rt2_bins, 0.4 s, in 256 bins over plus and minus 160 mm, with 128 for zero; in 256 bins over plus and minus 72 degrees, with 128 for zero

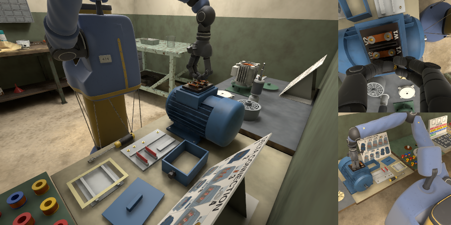R 651 206 266, 0 0 -100, -99 14 0, 0, tips 0 -12 159, 15 6 158, -15 12 161. Camera 1155 -418 534, -65 57 -51, 65 76 2

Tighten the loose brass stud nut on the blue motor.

0 125 130 128 128 128 53 255 128 128 128 128 128 128 128 128 128
